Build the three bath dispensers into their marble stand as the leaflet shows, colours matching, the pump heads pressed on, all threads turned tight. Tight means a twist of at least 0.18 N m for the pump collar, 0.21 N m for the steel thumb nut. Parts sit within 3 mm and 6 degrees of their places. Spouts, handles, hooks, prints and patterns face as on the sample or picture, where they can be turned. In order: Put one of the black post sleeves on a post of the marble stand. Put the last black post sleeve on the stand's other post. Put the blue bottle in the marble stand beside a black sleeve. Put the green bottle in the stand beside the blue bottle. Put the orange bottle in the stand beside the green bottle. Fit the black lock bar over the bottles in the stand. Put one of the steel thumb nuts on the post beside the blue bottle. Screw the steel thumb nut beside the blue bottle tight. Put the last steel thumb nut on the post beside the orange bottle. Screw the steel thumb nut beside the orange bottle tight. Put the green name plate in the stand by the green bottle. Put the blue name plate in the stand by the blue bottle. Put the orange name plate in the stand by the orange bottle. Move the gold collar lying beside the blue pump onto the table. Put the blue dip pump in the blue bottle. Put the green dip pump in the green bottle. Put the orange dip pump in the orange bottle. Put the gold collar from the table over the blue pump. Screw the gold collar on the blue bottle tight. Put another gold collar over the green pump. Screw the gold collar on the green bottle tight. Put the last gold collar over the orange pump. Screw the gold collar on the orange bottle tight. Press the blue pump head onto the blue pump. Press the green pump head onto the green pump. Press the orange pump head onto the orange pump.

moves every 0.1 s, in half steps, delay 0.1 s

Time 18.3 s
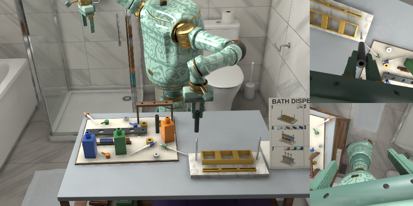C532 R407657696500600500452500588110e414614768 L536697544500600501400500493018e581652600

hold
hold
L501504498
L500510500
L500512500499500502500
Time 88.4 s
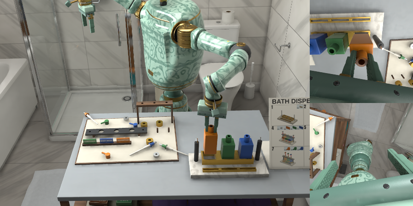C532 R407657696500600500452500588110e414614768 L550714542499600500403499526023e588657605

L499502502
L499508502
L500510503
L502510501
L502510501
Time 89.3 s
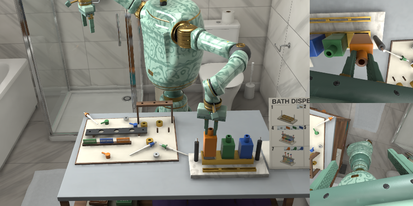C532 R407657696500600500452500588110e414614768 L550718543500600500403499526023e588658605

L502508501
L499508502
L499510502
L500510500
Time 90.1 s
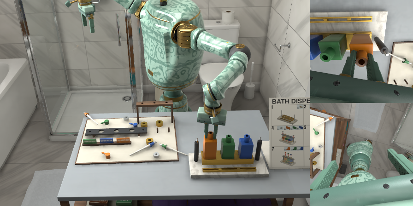C532 R407657696500600500452500588110e414614768 L550723543500600500403499525023e588658605

L499510502
L502510501
L500510500
L500508500
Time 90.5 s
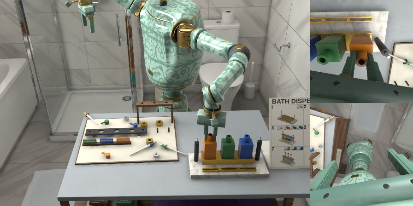C532 R407657696500600500452500588110e414614768 L550725543499600500403499525023e587659604

L500508500
L502508501
L502506501
hold
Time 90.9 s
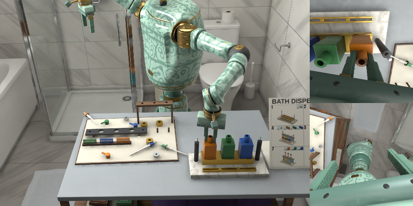C532 R407657696500600500452500588110e414614768 L550727543499600500403499525023e587659604

L500500500
hold
hold
hold
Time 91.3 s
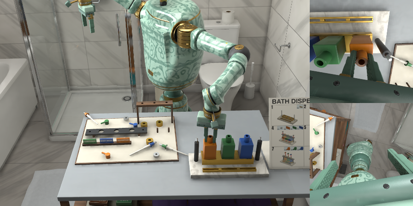C532 R407657696500600500452500588110e414614768 L550727543500600500403500525023e587659604

hold
hold
L502500501500500500510
hold
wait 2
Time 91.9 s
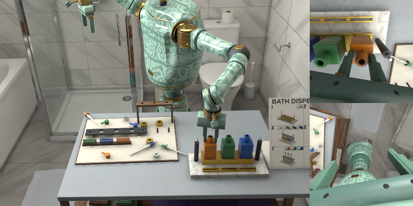C532 R407657696500600500452500588110e414614768 L550727543500600500403500525033e587659604

L500498500
L500486500
L499470502
L495452504500502500500
L487440508500504500527
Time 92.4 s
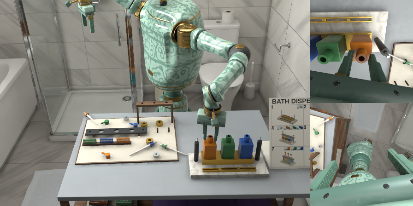C532 R407657696500600500452500588110e414614768 L550723543499600500403499525033e587658604

L463448521500512500500
L440468533501520498500
L418494542501528498500
L409512546500530500500e480506483
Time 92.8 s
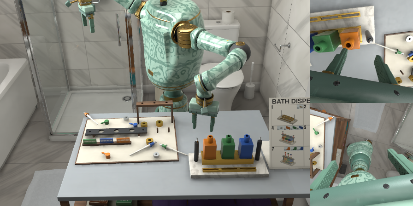C532 R407657696500600500452500588110e414614768 L541714548500600500406500535060e587656604

L406522549500532500500e475510480
L405526550502534501500e467508474
L405528550502534501500e460508469
L406530549502534501500
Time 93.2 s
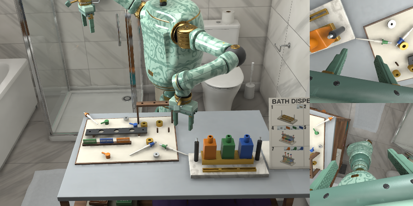C532 R407657696500600500452500588110e414614768 L521719558500600500418500557060e581657600

L406530549500534500500
L406528549500534500500
L405528550500534503500
L408528550502532501500
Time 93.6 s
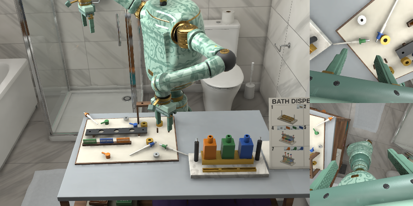C532 R407657696500600500452500588110e414614768 L500725569501600500435501576060e570659593

L408528550502532501500
L408528547499534502500
L406528549499534502500
L406528549500534500500e407512486
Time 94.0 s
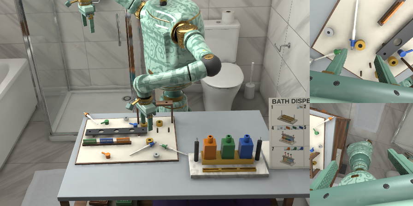C532 R407657696500600500452500588110e414614768 L481732579501600500456500590060e554661587

L406528549502534501500e405510492
L408526547500534503500
L410528547499532502500
L414528545499530502500
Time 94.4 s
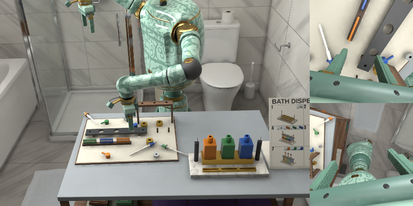C532 R407657696500600500452500588110e414614768 L461738590501600500479500598060e533664585

L429528538500524500500
L449528527500518500500
L468524517500512503500
L483520510500506503500
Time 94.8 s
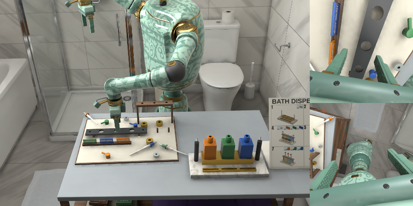C532 R407657696500600500452500588110e414614768 L447744597501600500496500600060e517668588

L492512504
hold
hold
hold
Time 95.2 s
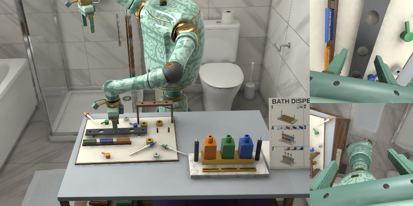C532 R407657696500600500452500588110e414614768 L445746598500600500497500600060e514670589

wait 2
L500508503500502500500
L501516506
L499524504
L500528503
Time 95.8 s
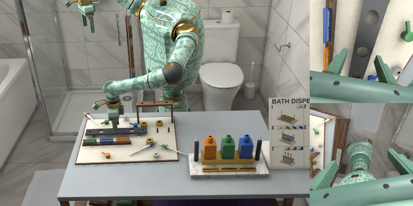C532 R407657696501600500452500588110e414614768 L445748598500600500498500600060e514671589

L500524503
L500516503
hold
hold
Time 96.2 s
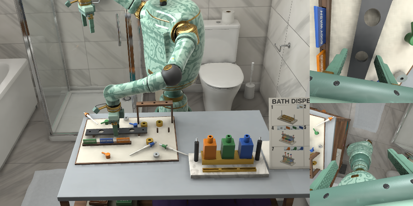C532 R407657696500600500452500588110e414614768 L445753599500600500498500600060e513674590

L500498500499502502476
hold
L500498500500500500500
hold
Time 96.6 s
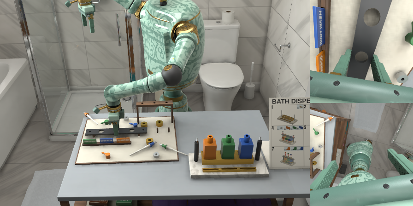C532 R407657696500600500452500588110e414614768 L445753599500600500499500600043e513674590

L500496500
L502486501
L502472501500500500490
L502470501
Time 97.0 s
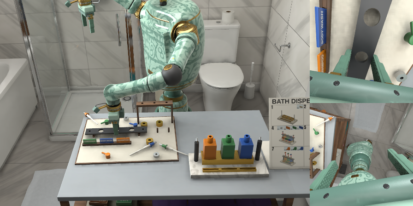C532 R407657696501600500452500588110e414614768 L445752599500600500498500600043e513673590

L502474501
hold
L500494500
hold
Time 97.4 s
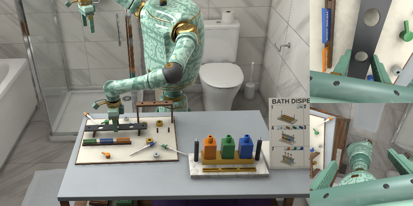C532 R407657696500600500452500588110e414614768 L445747599500600500498500600043e514671589

hold
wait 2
L511486495
L524474490
L546468481
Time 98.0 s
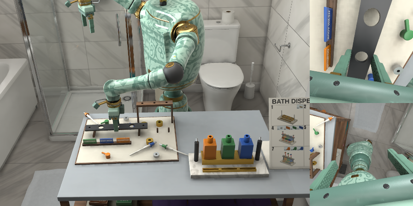C532 R407657696501600500452500588110e414614768 L446746598500600500498500600043e515670589

L570466471
L588466462
L599468457
L603470455
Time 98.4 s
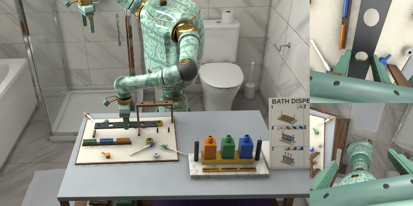C532 R407657696501600500452500588110e414614768 L462739591499600500498500600043e529666586

L602470457
L602470457501502498500
L602470457
L603470455
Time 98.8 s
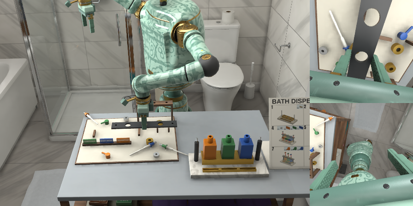C532 R407657696501600500452500588110e414614768 L483733582500600500499500600043e551661587

L601470454
L604470454
L603472455500500500500
L603472455
